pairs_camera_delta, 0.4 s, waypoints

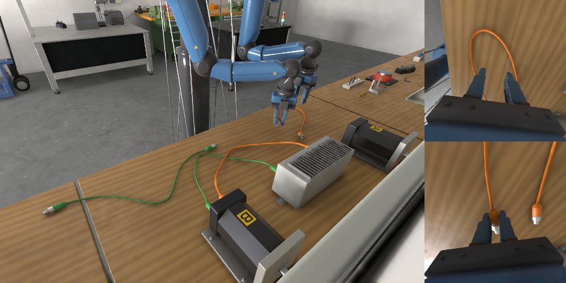R 287 -88 974, -2 81 59, 98 14 -16, 20. L 409 -200 1066, -2 81 59, 58 49 -65, 40. Base. Camera 546, 2 -81 -59

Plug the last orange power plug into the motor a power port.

R: position x=-28 y=+8 z=-13 rotation rx=+0.0 ry=-9.3 rz=-6.2 grip=-20 | L: position x=-6 y=+70 z=-74 rotation rx=-0.1 ry=-0.1 rz=+0.1 | base forward=+0 left=+0 turn_left=+0.0
